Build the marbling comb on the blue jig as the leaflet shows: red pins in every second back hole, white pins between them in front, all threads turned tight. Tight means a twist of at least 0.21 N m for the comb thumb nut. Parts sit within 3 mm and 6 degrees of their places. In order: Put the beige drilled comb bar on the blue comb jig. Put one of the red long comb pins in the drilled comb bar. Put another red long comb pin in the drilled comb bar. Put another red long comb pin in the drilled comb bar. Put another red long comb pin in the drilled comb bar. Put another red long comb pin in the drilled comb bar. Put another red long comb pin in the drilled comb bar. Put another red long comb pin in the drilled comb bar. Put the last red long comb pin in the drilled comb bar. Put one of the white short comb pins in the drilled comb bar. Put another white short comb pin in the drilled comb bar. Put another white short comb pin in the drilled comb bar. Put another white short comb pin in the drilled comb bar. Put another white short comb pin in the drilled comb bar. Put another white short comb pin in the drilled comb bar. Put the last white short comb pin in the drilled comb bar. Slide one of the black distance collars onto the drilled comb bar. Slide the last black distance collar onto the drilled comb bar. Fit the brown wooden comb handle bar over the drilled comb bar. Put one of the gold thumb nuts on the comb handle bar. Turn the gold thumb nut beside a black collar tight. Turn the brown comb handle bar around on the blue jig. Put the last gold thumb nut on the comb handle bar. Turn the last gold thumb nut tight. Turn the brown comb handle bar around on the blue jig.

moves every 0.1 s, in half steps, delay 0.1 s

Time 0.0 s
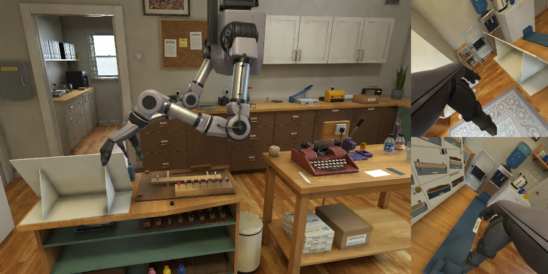C518 R378626558500600500402500482096t515488623i526605624m505606625r484606622l460602603e478555578 L429583447500600500598500518096t515512623i526395624m505394625r484394622l460398603e527563468

hold
L500484500
L500460500
L500452500
L500456500
L500472500
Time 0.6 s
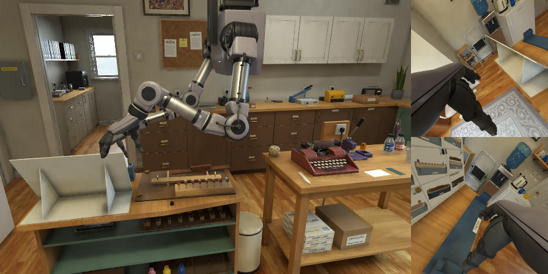C518 R378626558500600500402500482096t515488623i526605624m505606625r484606622l460602603e478555578 L429575447500600500598500518096t515512623i526395624m505394625r484394622l460398603e526562466

hold
hold
hold
hold
R475478518
R447456537
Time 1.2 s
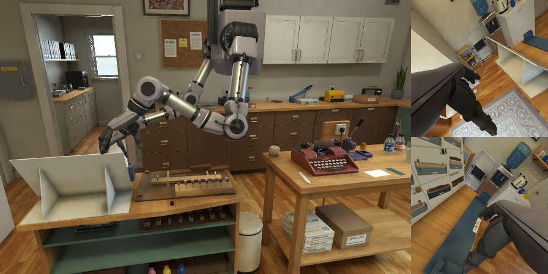C518 R378626558500600500402500482096t515488623i526605624m505606625r484606622l460602603e478555578 L429573447500600500598500518096t515512623i526395624m505394625r484394622l460398603e524561464

R433442546
R444446540
R473442531500498500500
R505442528500494500500
R545464539500488500500
